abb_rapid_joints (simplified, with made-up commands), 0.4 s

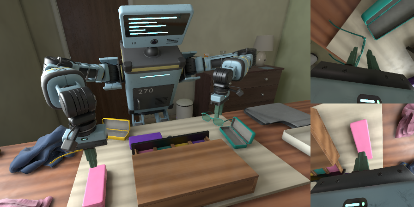R joints 142 37 -119 72 -69 81 28, 620 -310 921, -1 0 -100, 1 -100 0, 0. L joints 144 65 -115 131 -84 83 97, 386 286 885, -2 3 -100, 54 -84 -3, 29. Torso joints 352. Base. Camera 1038 -188 1277, -90 19 -39, 22 97 -5
T_ROB_R: MoveAbsJ [141.8,37.3,-118.9,72.4,-69.3,80.9,28.4], v10, fine, tool0;
T_ROB_R: g_MoveTo 0.0;
T_ROB_L: MoveAbsJ [144.4,64.6,-114.8,131.5,-84.5,82.9,96.7], v10, fine, tool0;
T_ROB_L: g_MoveTo 28.5;
Set_torso [351.9];
Set_base [0.0,0.0,0.0];

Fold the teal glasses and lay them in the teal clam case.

T_ROB_L: MoveAbsJ [140.3,64.0,-116.3,131.0,-89.0,79.9,97.5], v80, fine, tool0;
T_ROB_L: g_MoveTo 20.0;
Set_base [-0.1,-0.1,0.0];
